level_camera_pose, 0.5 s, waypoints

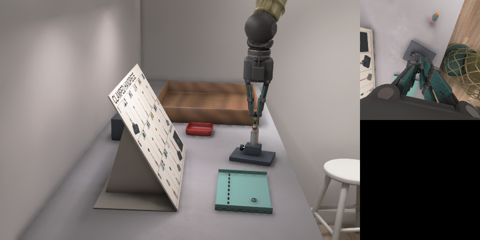R 224 346 1321, 0 100 1, 99 0 -14, 10. Camera 497, 0 28 96, 100 -2 0
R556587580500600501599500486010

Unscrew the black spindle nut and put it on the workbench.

R554586580500600501589499546007
